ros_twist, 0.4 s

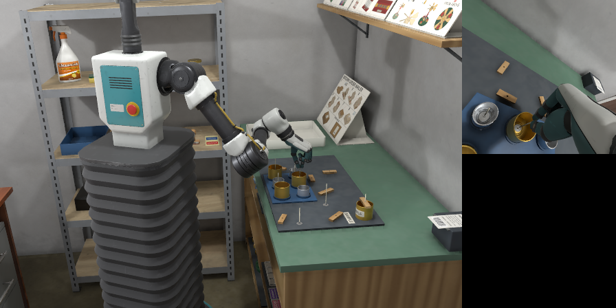R 348 -497 107, 0 0 -100, 25 -97 0, 0, tips 15 36 125, 17 50 125, 7 44 73, -10 40 65, -21 39 58. Base. Camera -1357 -824 850, 87 32 -37, 33 -94 -3

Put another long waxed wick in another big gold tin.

twist: {linear: {x: 0.007, y: -0.005, z: 0.028}, angular: {x: 0.00, y: 0.00, z: 0.00}}
gripper: {position: 0.017}
thumb: {thumb_x: -0.001, thumb_y: -0.044, thumb_z: 0.002}
index: {index_x: -0.005, index_y: 0.050, index_z: 0.003}
middle: {middle_x: 0.000, middle_y: 0.000, middle_z: 0.000}
ring: {ring_x: 0.000, ring_y: 0.000, ring_z: 0.000}
little: {little_x: 0.000, little_y: 0.000, little_z: 0.000}
cmd_vel: {linear: {x: 0.000, y: 0.000}, angular: {z: 0.000}}
